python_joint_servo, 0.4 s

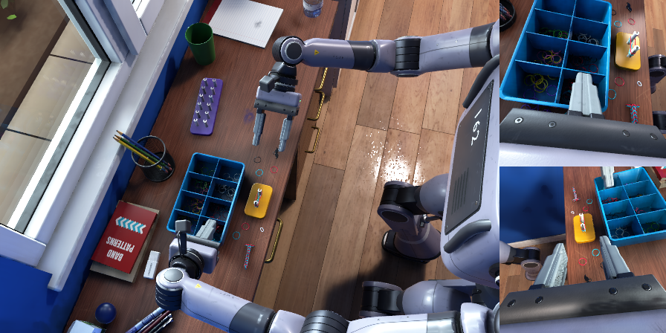R joints 40 16 -28 79 -99 82 -61, 506 -51 851, 0 83 -56, 100 0 0, 50. L joints 57 18 -36 37 -90 82 -89, 588 161 790, 2 -77 -64, -100 -2 -1, 0. Torso joints 324. Camera 349 366 1730, 19 -36 -91, -95 -29 -8
right.servo_j([0.690, 0.286, -0.482, 1.384, -1.732, 1.432, -1.065])
right.gripper.move(0.050)
left.servo_j([0.988, 0.321, -0.637, 0.650, -1.576, 1.435, -1.561])
left.gripper.move(0.000)
torso.move(0.324)

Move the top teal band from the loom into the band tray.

left.servo_j([0.988, 0.320, -0.637, 0.648, -1.576, 1.434, -1.563])
left.gripper.move(0.021)
